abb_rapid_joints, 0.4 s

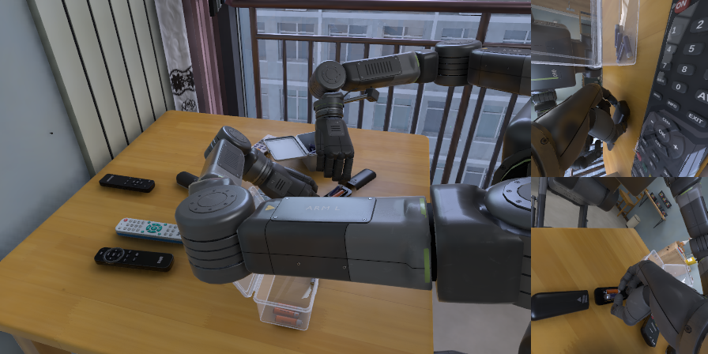R joints 88 28 -83 85 122 -81 -89, 444 -34 41, -2 15 -99, -76 64 11, 1, tips 18 34 105, 19 57 106, 7 43 74, -10 40 65, -21 39 59. L joints 89 28 -93 75 134 -89 -159, 452 54 11, -7 -65 -76, 99 -11 0, 14, tips 14 -31 122, 14 -75 123, 6 -45 63, -10 -43 56, -22 -42 51. Torso joints 173. Base. Camera 51 588 573, 57 -58 -58, -74 -67 -5
T_ROB_R: MoveAbsJ [87.6,28.2,-83.4,85.1,122.0,-80.8,-89.3], vmax, fine, tool0;
T_ROB_R: g_MoveTo 1.3;
T_ROB_R: Set_thumb [17.7,33.6,104.8];
T_ROB_R: Set_index [19.3,56.5,105.6];
T_ROB_R: Set_middle [6.7,43.3,73.7];
T_ROB_R: Set_ring [-10.2,40.0,65.4];
T_ROB_R: Set_little [-21.4,39.0,59.0];
T_ROB_L: MoveAbsJ [88.5,28.3,-93.3,74.7,134.1,-89.5,-158.6], vmax, fine, tool0;
T_ROB_L: g_MoveTo 14.3;
T_ROB_L: Set_thumb [13.7,-30.7,121.9];
T_ROB_L: Set_index [14.0,-74.7,123.1];
T_ROB_L: Set_middle [6.3,-45.4,62.9];
T_ROB_L: Set_ring [-9.8,-42.5,56.0];
T_ROB_L: Set_little [-21.8,-41.5,50.7];
Set_torso [173.1];
Set_base [0.0,0.0,0.0];

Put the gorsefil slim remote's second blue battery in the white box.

T_ROB_R: MoveAbsJ [89.2,22.1,-84.8,78.8,121.5,-93.0,-106.6], vmax, fine, tool0;
T_ROB_R: g_MoveTo 5.4;
T_ROB_R: Set_thumb [17.3,31.6,106.3];
T_ROB_R: Set_index [18.1,60.8,107.6];
T_ROB_R: Set_middle [6.6,43.4,74.8];
T_ROB_R: Set_ring [-9.9,40.3,65.7];
T_ROB_R: Set_little [-21.3,38.9,60.0];
T_ROB_L: MoveAbsJ [87.9,27.9,-93.8,75.0,133.4,-88.4,-158.6], vmax, fine, tool0;
T_ROB_L: g_MoveTo 0.0;
T_ROB_L: Set_thumb [22.3,-74.7,96.3];
T_ROB_L: Set_index [24.5,-20.8,95.7];
T_ROB_L: Set_ring [-10.1,-42.0,56.1];
T_ROB_L: Set_little [-21.5,-41.5,50.8];
Set_torso [172.1];
